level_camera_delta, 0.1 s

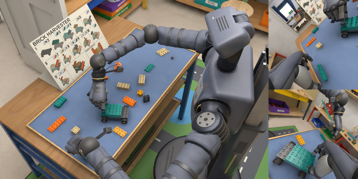R -143 1041 782, 8 100 -1, -9 0 -100, 22, tips 15 22 124, 15 72 125, 6 45 65, -10 42 58, -22 41 52. L -224 1050 550, 0 100 0, 71 0 -70, 56, tips 15 2 125, 15 -95 126, 6 -44 74, -10 -40 66, -21 -39 59. Base. Camera 1859, 0 76 65, 100 0 0

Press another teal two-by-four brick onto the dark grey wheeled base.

R500513500500500500485t501510499i501492499m500499499r499501498l500501499 L499501500500500500499t500500500i500500500m500500500r500500500l500500500 B500500500
